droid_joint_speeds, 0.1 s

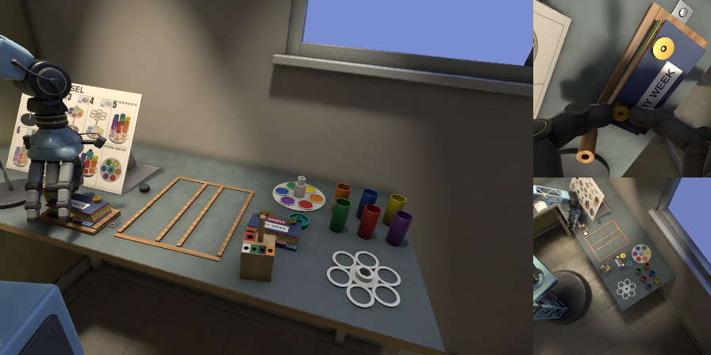R joints -61 67 -55 105 68 56 140, 644 233 852, -8 -2 -100, -98 -20 8, 17, tips 0 -22 157, 30 110 168, 0 18 159, -30 109 169. Torso joints 580. Camera 55 -239 1268, 88 -4 -48, 1 -100 9

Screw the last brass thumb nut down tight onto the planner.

[-0.07, 0.06, -0.10, 0.09, 0.24, 0.03, 0.43, 0.91, 0.000, 0.000, 0.000, 0.000, 0.000, 0.000, 0.000, 0.000, 0.000, 0.000, 0.000, 0.000, 0.005]
